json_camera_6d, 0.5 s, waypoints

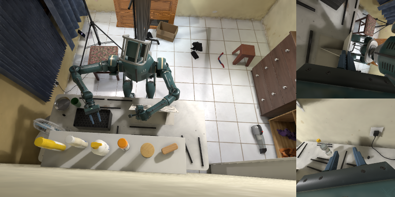R -400 177 1288, 30 95 7, -94 31 -15, 44. L -98 96 1401, -32 -14 94, 6 -99 -12, 3. Base. Camera 1582, 2 -39 -92
{"right": {"position": [-0.400, 0.177, 1.288], "rotation": [0.163, 0.020, -0.986, -0.939, 0.310, -0.149], "gripper": 0.044}, "left": {"position": [-0.098, 0.096, 1.401], "rotation": [-0.944, -0.014, -0.328, 0.058, -0.991, -0.125], "gripper": 0.003}, "base": [0.000, 0.000, 0.000]}

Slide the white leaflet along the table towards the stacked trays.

{"right": {"position": [-0.400, 0.177, 1.289], "rotation": [0.166, 0.018, -0.986, -0.938, 0.310, -0.153], "gripper": 0.044}, "left": {"position": [-0.169, 0.092, 1.401], "rotation": [-0.943, -0.017, -0.331, 0.062, -0.990, -0.124], "gripper": 0.004}, "base": [0.000, 0.000, 0.000]}
